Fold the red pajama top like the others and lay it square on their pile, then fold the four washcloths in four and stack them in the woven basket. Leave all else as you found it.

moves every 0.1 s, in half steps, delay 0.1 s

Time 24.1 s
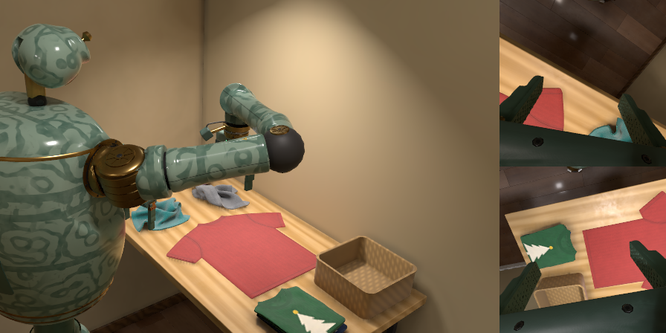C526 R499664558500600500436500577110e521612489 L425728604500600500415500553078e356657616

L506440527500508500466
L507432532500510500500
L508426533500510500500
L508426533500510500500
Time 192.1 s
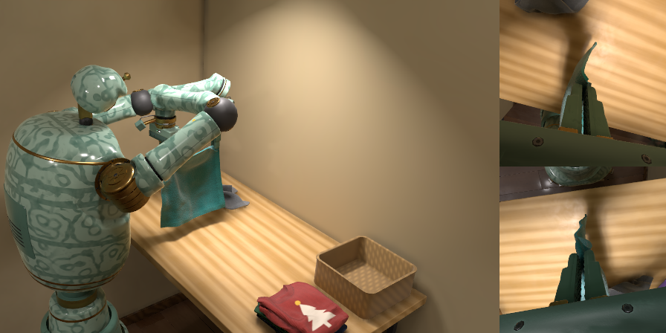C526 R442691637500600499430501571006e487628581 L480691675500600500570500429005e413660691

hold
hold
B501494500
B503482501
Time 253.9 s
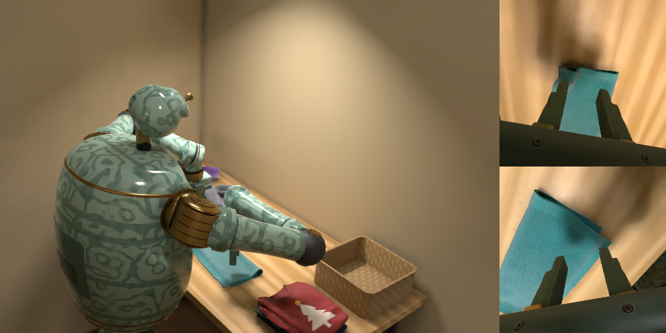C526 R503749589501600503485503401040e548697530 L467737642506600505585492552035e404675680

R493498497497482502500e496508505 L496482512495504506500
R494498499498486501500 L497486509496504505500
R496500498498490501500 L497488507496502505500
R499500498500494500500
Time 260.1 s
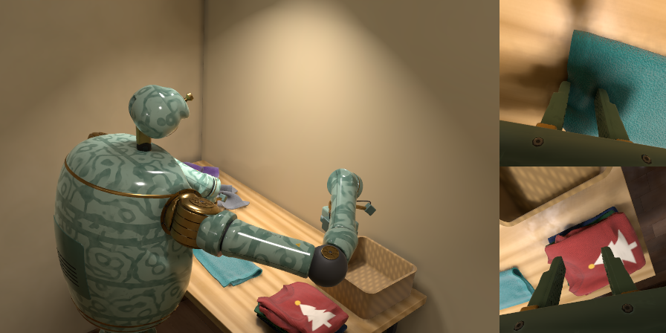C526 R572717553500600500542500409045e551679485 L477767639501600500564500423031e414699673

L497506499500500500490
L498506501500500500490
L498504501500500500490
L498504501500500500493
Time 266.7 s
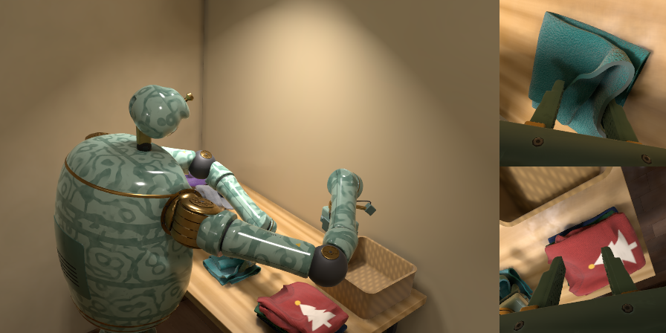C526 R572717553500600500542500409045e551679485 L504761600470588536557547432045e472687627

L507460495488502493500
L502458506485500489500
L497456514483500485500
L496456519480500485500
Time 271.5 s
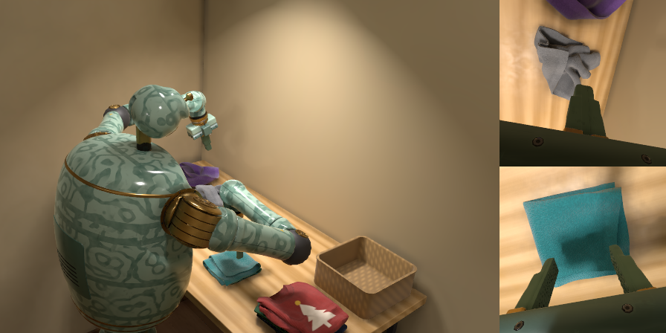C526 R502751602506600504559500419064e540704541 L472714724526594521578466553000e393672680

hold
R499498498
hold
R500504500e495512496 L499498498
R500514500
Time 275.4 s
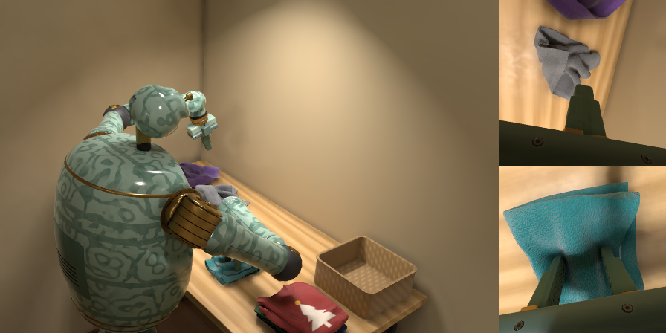C526 R502765603505600505559501419037e535715537 L472714723526594522578466553000e393672680

R499506498500500500490
R499506498500500500490
R499504498500500500490
R499504498500500500490
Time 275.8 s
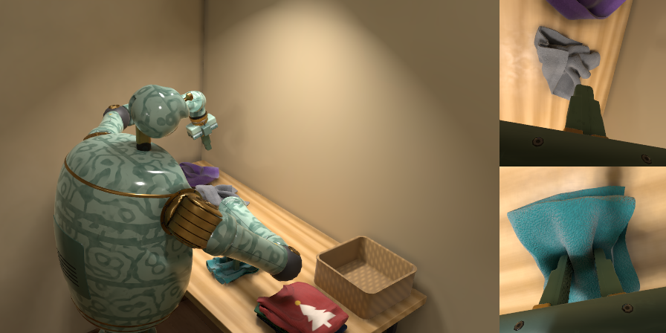C526 R502765603506600505559501419023e535715537 L472714723526594522578466553000e393672680

R500506500500500500490
R500506500501500502490
R499506498501500502490
R501506497500500500490
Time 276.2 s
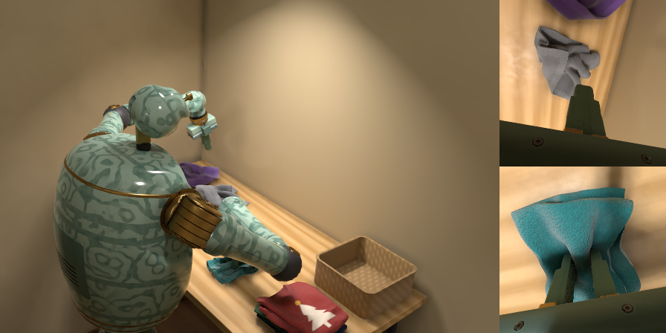C526 R502765603505600505559501419019e535715537 L472714723526594522578466553000e393672680

R502506499500500500491
hold
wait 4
R501492497
R501478497
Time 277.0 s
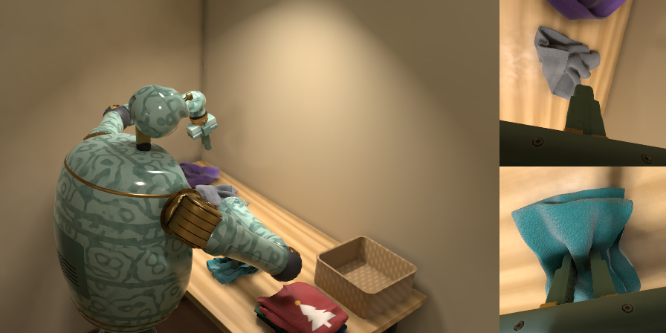C526 R502765603505600505559501419019e535715537 L472714723526594522578466553000e393672680

R502462499497502499500
R502446499
R502438496
R507438495
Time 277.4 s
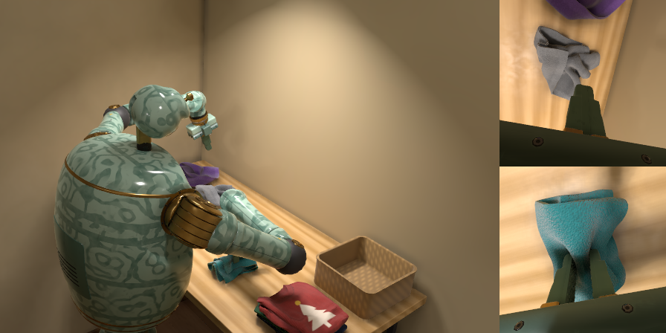C526 R503757603506600504558500418017e538710539 L472714724526594522578466553000e393672680

R512438497
R515438497
R521438498e518456502
R525438498e517456500
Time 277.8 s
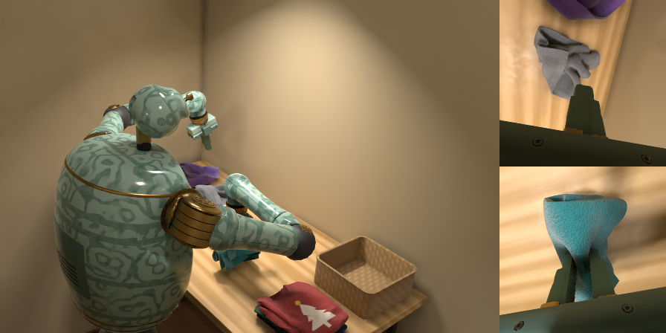C526 R505743602505600505558501418017e543699540 L472714724526594522578466553000e393672680

R528444498e517458496
R528450498
R523458499499500498500
R519470499
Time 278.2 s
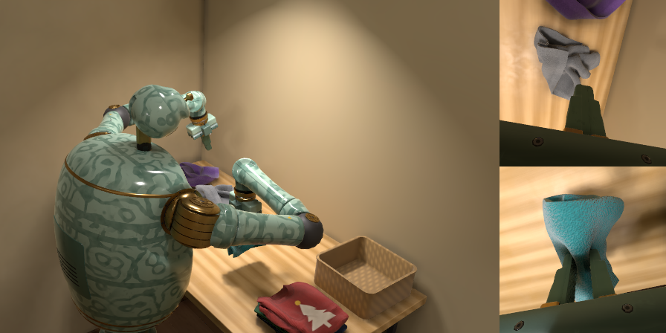C526 R511731602505600505558501418017e547690539 L472714724526594522578466553000e393672680

R509484499
R502494499
hold
hold
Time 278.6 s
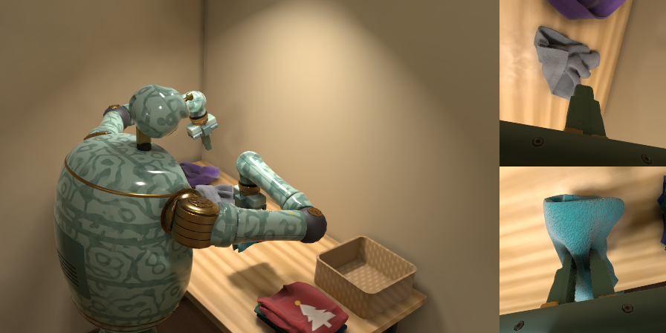C526 R513726602506600504558500418017e548686539 L472714724526594522578466553000e393672680

hold
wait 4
R509496496
R520494491
R530492487500498500500
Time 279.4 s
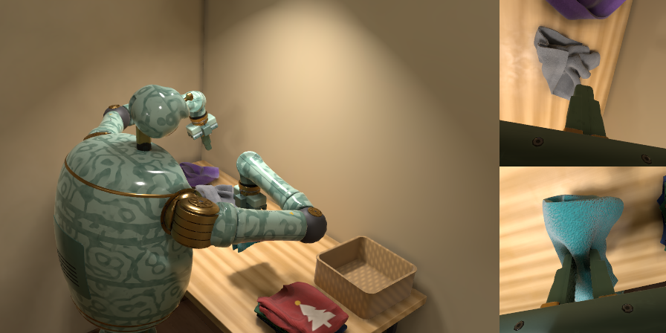C526 R514726601506600504558500418017e548686538 L472714724526594522578466553000e393672680

R536490485
R543488485502498499500
R549486483
R554486480
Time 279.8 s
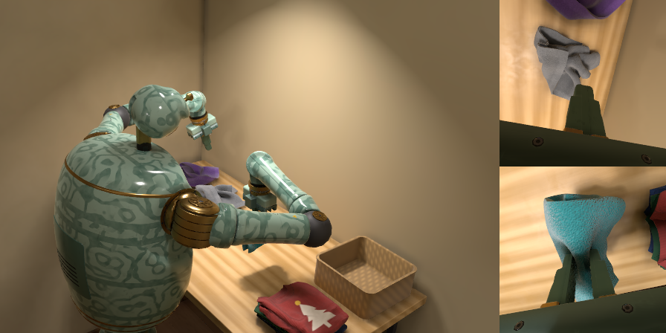C526 R522724598506600505559500419017e551685532 L472714724526594522578466553000e393672680

R561486480501498497500
R566488479e507506461
R567488481502498499500
R568490483502498499500
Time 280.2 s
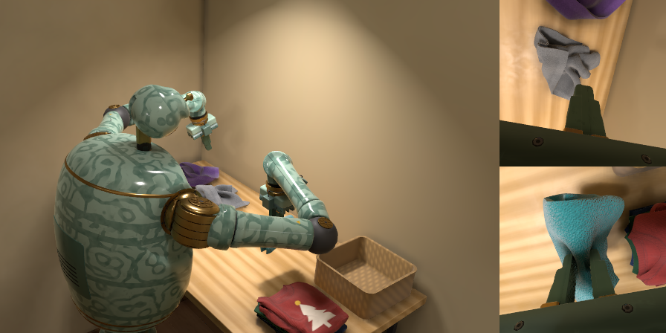C526 R536721594507600505560500420017e553685523 L472714724526594522578466553000e393672680

R568494483501498497500
R569496484502498496500
R569498484502498496500
R572498485
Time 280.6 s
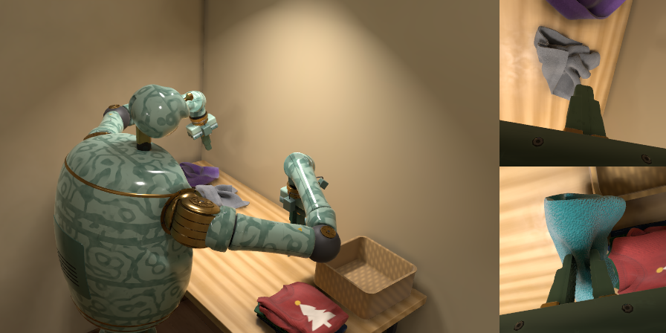C526 R551720590507600506561501421017e554686517 L472714724526594522578466553000e393672680

R574498488502498496500
R574502488
R575502490502500496500
R576502491502500496500
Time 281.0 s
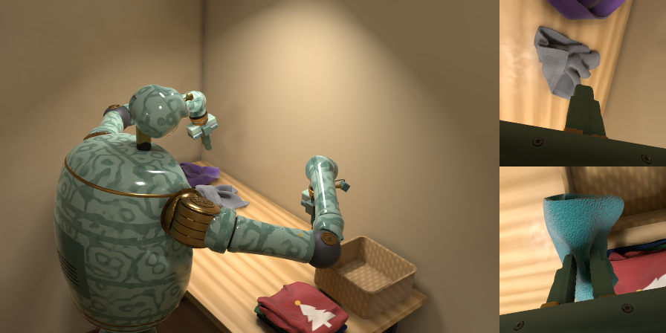C526 R567720587509599507562500421017e554688513 L472714724526594522578466553000e393672680

R576502491502498496500
R573504494502498496500e495514513
R570504496502498496500
R565504497502498496500
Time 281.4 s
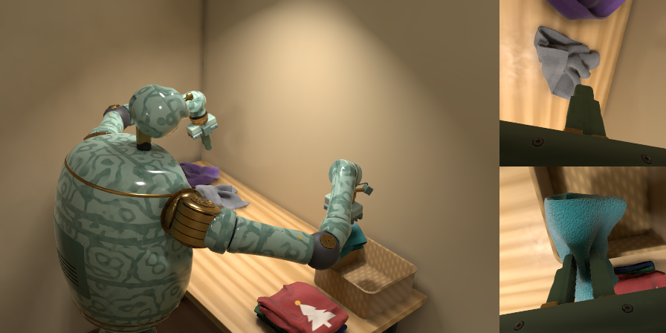C526 R584721584510599509562501422017e553689515 L472714724526594522578466553000e393672680

R561506497502500496500
R552512498502500496500
R543518502
R536526502
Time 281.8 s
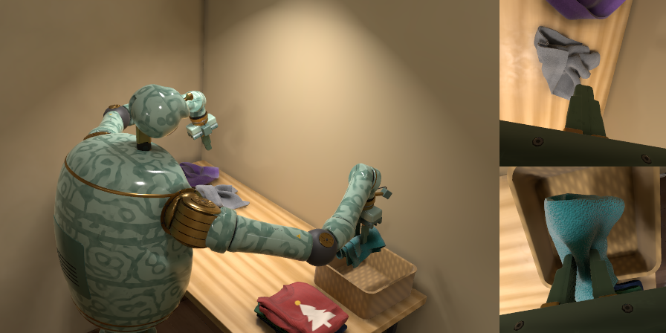C526 R598723583511599509563501422017e552690520 L472714724526594522578466553000e393672680

R528528502
R521526503
R516522501
R507512500501500497500
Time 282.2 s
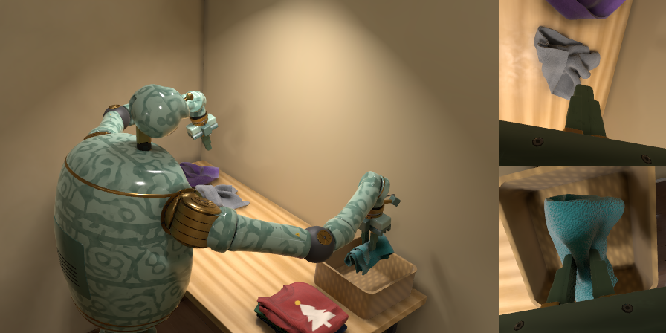C526 R604730583511599509563501422017e551691524 L472714724526594522578466553000e393672680

hold
hold
R500498500
hold
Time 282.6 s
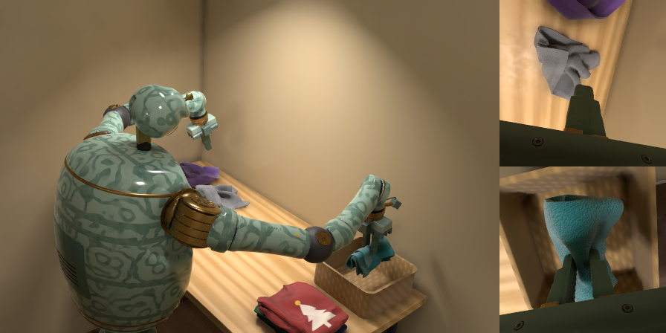C526 R605731583512599510563500422017e551691525 L472714724526594522578466553000e393672680

hold
hold
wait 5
R496512505
R494528509
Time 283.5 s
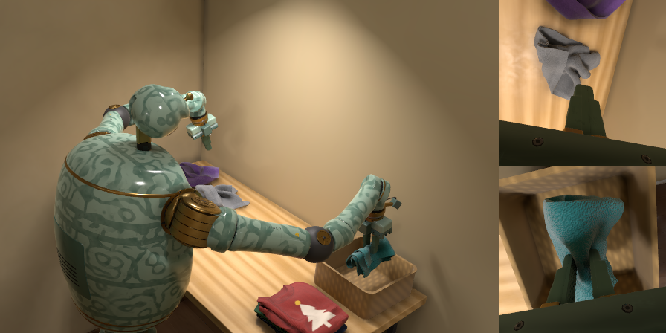C526 R606731583512599510563500422017e551691525 L472714724526594522578466553000e393672680

R494540509502498499500
R496548505
R497552502
R498550501
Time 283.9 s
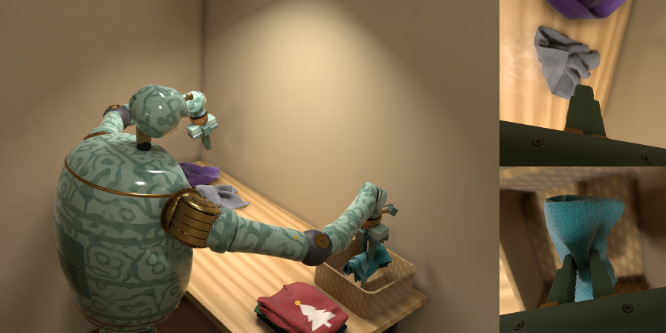C526 R605740585512599510563500422017e550695526 L472714724526594522578466553000e393672680

R500544500
R500534500
R499518498
R499504498500500500500
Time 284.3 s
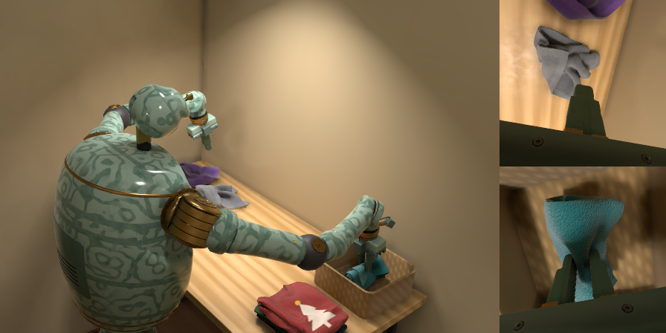C526 R604750586512599510563500422017e548699527 L472714724526594522578466553000e393672680

hold
hold
hold
hold
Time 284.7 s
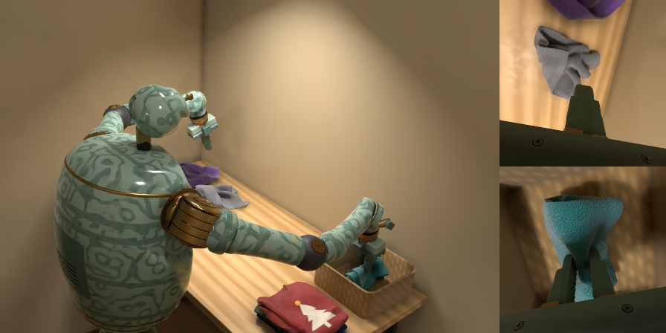C526 R604751586512599510563500422017e548699527 L472714724526594522578466553000e393672680

R500496500
hold
hold
R499498498
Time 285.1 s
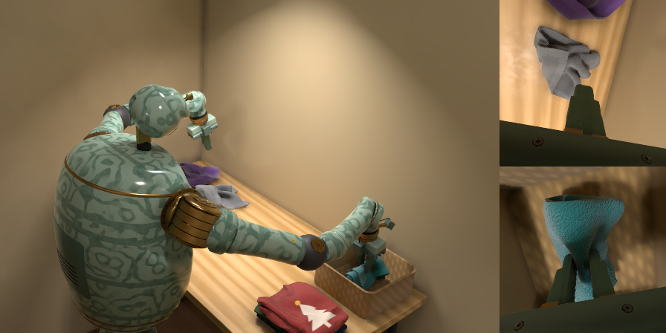C526 R604751586512599510563500422017e548699527 L472714724526594522578466553000e393672680

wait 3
R499502498
R499508498
R499512498
R500514500
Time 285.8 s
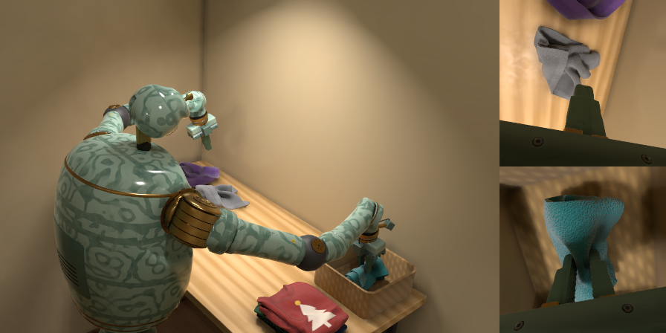C526 R604752585512599510563500422017e548699527 L472714724526594522578466553000e393672680

R499516498
R499516498
R499516498
R499516498
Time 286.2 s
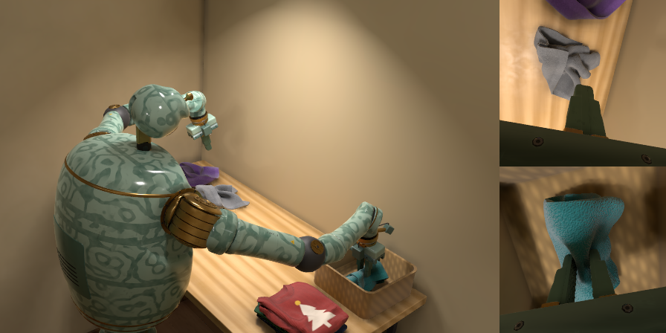C526 R605755585512599510563500422017e547700527 L472714724526594522578466553000e393672680

R499512498
R500508500
hold
R499500498
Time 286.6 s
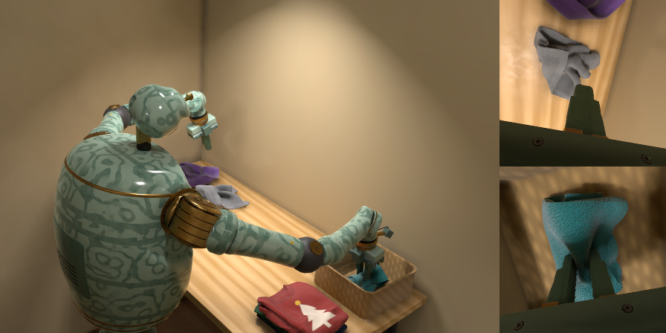C526 R605758585512599510563500422017e547701528 L472714724526594522578466553000e393672680

hold
hold
hold
R500500500
R501504502
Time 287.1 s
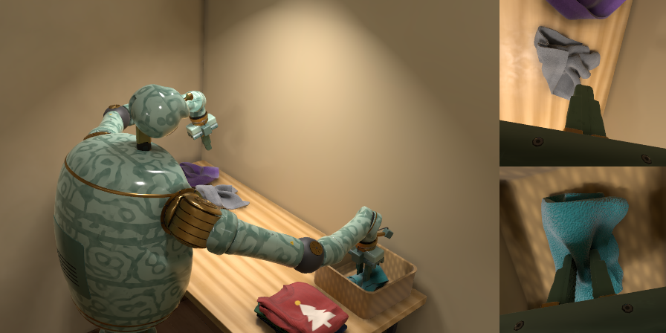C526 R604758585512599510563500422017e547701528 L472714724526594522578466553000e393672680

R501508502
R501510502
R503510501
R501510502
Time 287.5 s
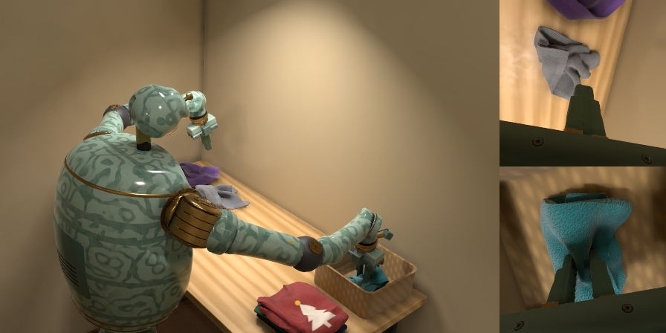C526 R605760585512599510563500422017e546701529 L472714724526594522578466553000e393672680

R501512502
R499498498
hold
hold
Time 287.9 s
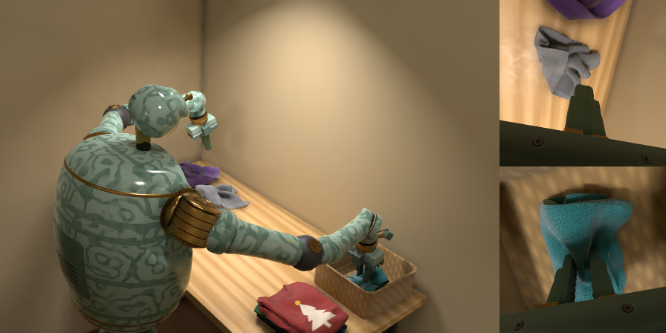C526 R605760586512599510563500422017e546701530 L472714724526594522578466553000e393672680

hold
hold
hold
R502482499
R504464499
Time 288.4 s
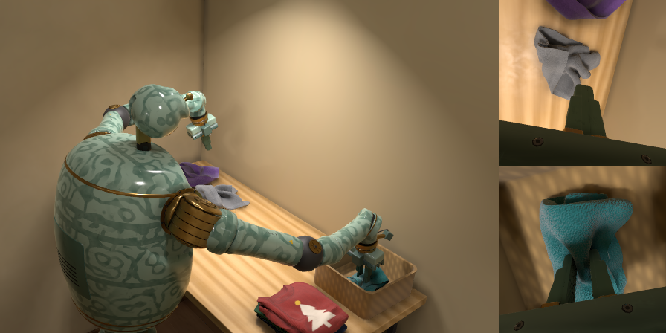C526 R605760585512599510563500422017e546701529 L472714724526594522578466553000e393672680

R509456496
R512454489
R518460483
R522472475
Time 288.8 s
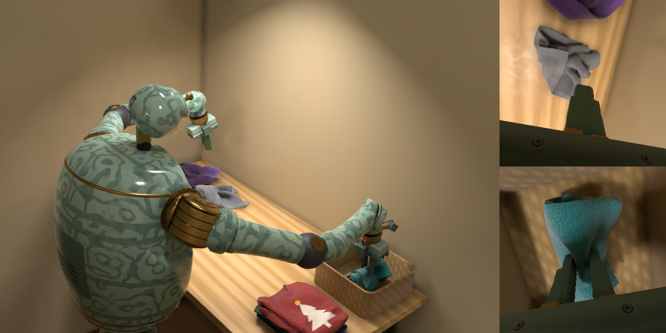C526 R607751584512599510563500422017e548698528 L472714724526594522578466553000e393672680

R524482471500502500500
R522488473
R513494484
hold
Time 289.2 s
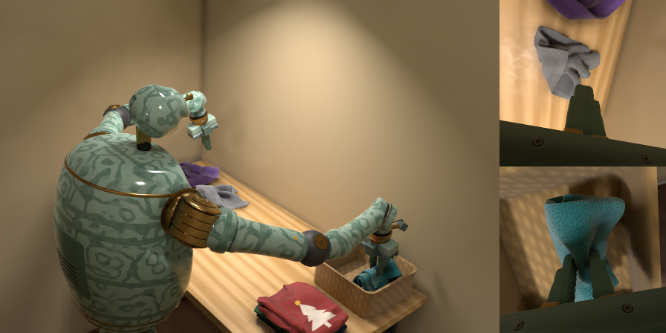C526 R612747578512599510562501422017e549695526 L472714724526594522578466553000e393672680

hold
hold
R499500498
hold
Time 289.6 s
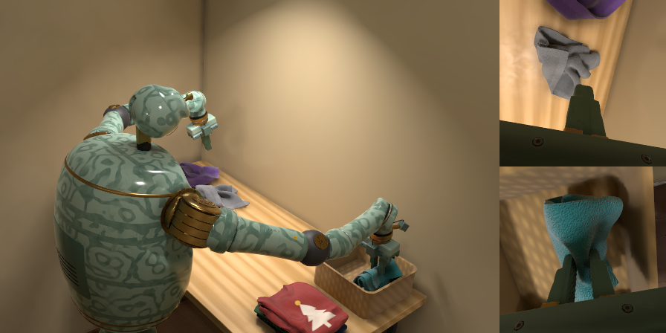C526 R612747578512599510562500422017e550695526 L472714724526594522578466553000e393672680

R497500499
R497506502
R495514506
R490520510500498500500
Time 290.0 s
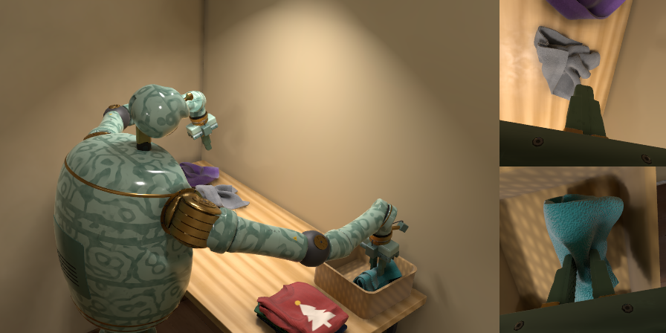C526 R612749579512599510562501422017e549695526 L472714724526594522578466553000e393672680

R486520512
R485518517
R481514522
R477512523
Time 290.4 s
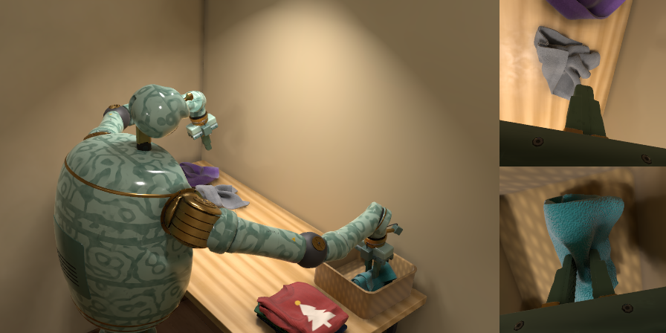C526 R609753582512599510563500422017e548697528 L472714724526594522578466553000e393672680

R475512524
R477512523
R480510524
R480510524
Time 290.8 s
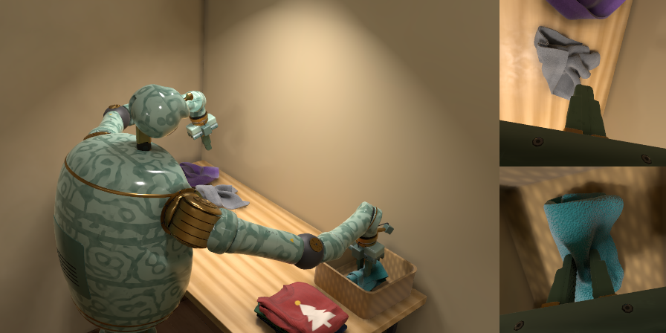C526 R604756588512599510563500422017e547700530 L472714724526594522578466553000e393672680

R482508520
R486506515
R490504510
R495502506
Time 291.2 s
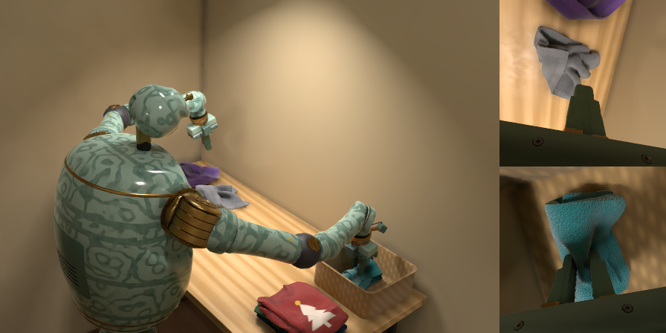C526 R601758592512599510563500422017e545701532 L472714724526594522578466553000e393672680

hold
hold
R499498498
hold
hold
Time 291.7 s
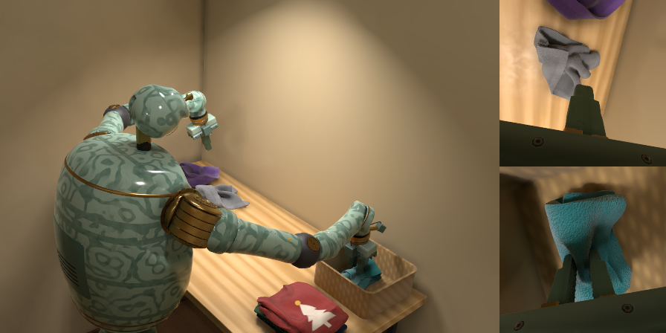C526 R601758592512599510563500422017e545701533 L472714724526594522578466553000e393672680

R502502496
R504504492
R509508489
R513510487
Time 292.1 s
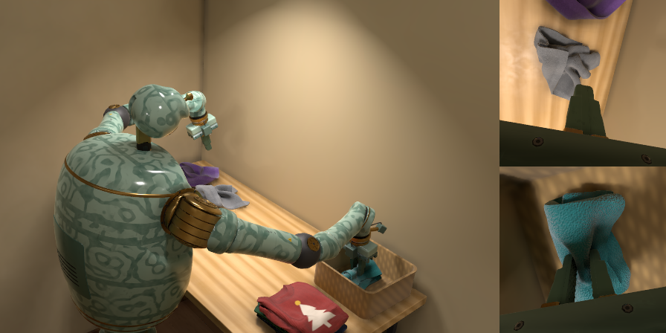C526 R601758592512599510563500422017e545701532 L472714724526594522578466553000e393672680

R511508485
R511510485
R511512485
R511510485
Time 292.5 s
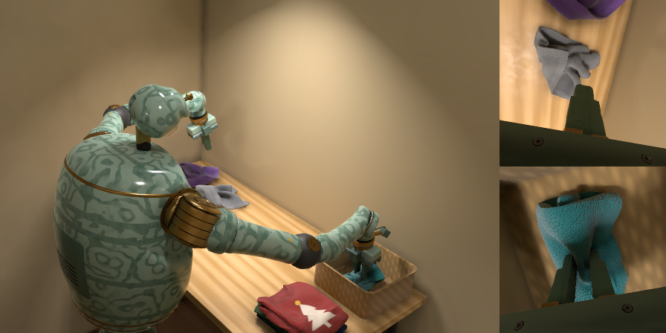C526 R604760589512599510563501422017e545701532 L472714724526594522578466553000e393672680

R511510485
R509510489
hold
hold
